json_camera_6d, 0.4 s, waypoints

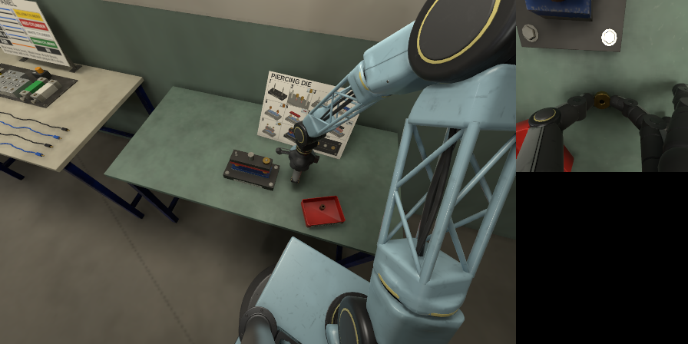R 169 7 920, 0 51 86, 29 -82 49, 23, tips 0 -24 175, 30 114 166, 0 22 177, -30 114 166. Camera 821, 0 -51 -86
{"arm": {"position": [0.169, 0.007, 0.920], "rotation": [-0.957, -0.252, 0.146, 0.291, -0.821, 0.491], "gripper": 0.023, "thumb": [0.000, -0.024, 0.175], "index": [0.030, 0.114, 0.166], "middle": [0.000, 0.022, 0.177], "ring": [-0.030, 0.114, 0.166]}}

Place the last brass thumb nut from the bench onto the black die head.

{"arm": {"position": [0.147, -0.024, 0.874], "rotation": [-0.978, -0.181, 0.103, 0.208, -0.841, 0.500], "gripper": 0.008, "thumb": [0.000, -0.014, 0.172], "index": [0.030, 0.101, 0.174], "middle": [0.000, 0.006, 0.172], "ring": [-0.030, 0.101, 0.174]}}
